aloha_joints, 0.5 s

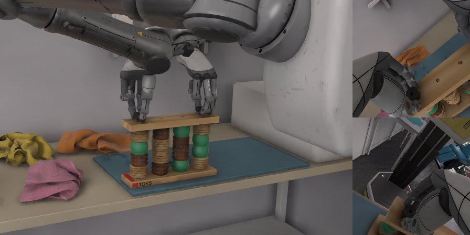R joints 101 24 -124 61 -25 86 33, 580 -26 982, 0 -1 -100, -100 4 0, 22, tips 16 32 134, 26 69 135, 7 71 135, -10 43 67. L joints 78 60 -95 132 35 -71 98, 579 142 981, 0 1 -100, -100 9 0, 22, tips 15 -32 134, 26 -69 136, 7 -71 135, -11 -43 67. Torso joints 764. Base. Camera -527 632 1288, 86 -45 -25, -46 -89 3
[1.365, 1.055, -1.664, 2.303, 0.614, -1.232, 1.719, 0.21, 0.015, -0.032, 0.134, 0.026, -0.069, 0.136, 0.007, -0.071, 0.135, -0.011, -0.043, 0.067, 1.762, 0.410, -2.171, 1.060, -0.441, 1.503, 0.584, 0.21, 0.016, 0.032, 0.134, 0.026, 0.069, 0.135, 0.007, 0.071, 0.135, -0.010, 0.043, 0.067, 0.764, 0.000, 0.000, 0.000]

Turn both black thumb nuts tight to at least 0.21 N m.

[1.591, 1.166, -1.933, 2.167, 1.038, -0.393, 0.604, 0.07, 0.015, -0.045, 0.131, 0.024, -0.062, 0.134, 0.007, -0.064, 0.133, -0.011, -0.045, 0.061, 1.745, 0.679, -2.157, 1.428, -0.227, 0.897, 1.226, 0.07, 0.015, 0.044, 0.130, 0.025, 0.063, 0.133, 0.007, 0.063, 0.133, -0.010, 0.045, 0.061, 0.765, 0.000, 0.000, 0.000]
